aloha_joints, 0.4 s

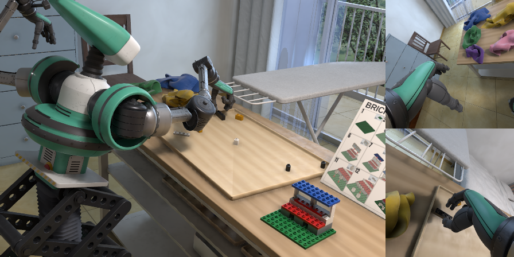R joints 96 4 -60 59 29 -92 65, 724 -27 51, 0 1 -100, 92 -40 0, 31, tips 15 24 124, 24 70 125, 6 70 125, -10 40 66, -21 39 60. L joints 115 132 -32 123 111 -110 21, 196 471 289, -2 0 -100, -90 -43 2, 96, tips 15 12 123, 21 -106 124, 4 -106 125, -13 -107 122, -28 -104 102. Torso joints 113. Base. Camera -658 -1230 719, 66 65 -39, 72 -70 5
[2.004, 2.306, -0.560, 2.142, 1.936, -1.922, 0.371, 1.00, 0.015, 0.012, 0.123, 0.021, -0.106, 0.124, 0.004, -0.106, 0.125, -0.013, -0.107, 0.122, -0.028, -0.104, 0.102, 1.671, 0.072, -1.051, 1.028, 0.506, -1.614, 1.139, 0.32, 0.015, 0.024, 0.124, 0.024, 0.070, 0.125, 0.006, 0.070, 0.125, -0.010, 0.040, 0.066, -0.021, 0.039, 0.060, 0.113, 0.000, 0.000, 0.000]

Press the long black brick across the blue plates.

[2.004, 2.306, -0.559, 2.142, 1.936, -1.922, 0.371, 1.00, 0.015, 0.012, 0.123, 0.021, -0.106, 0.124, 0.004, -0.106, 0.125, -0.013, -0.107, 0.122, -0.028, -0.104, 0.102, 1.634, 0.082, -1.058, 1.042, 0.492, -1.589, 1.153, 0.33, 0.015, 0.024, 0.124, 0.024, 0.070, 0.125, 0.006, 0.070, 0.125, -0.011, 0.040, 0.066, -0.021, 0.039, 0.060, 0.113, 0.000, 0.000, 0.000]
